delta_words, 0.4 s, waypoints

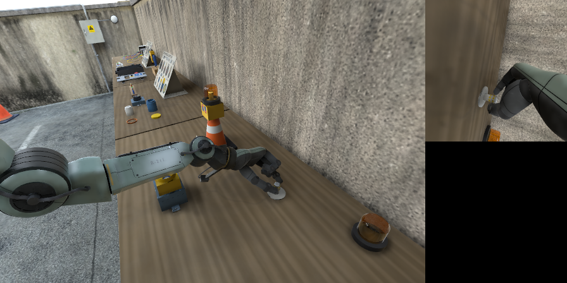R 151 464 466, 69 57 -44, 54 0 84, 15, tips 19 31 149, 20 79 150, 8 52 89, -13 49 79. Base. Camera 503, -5 53 84, 100 9 0

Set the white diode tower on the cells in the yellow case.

R down 5 tipaway 0 close 10t500507500i501492500m500500499r500500500
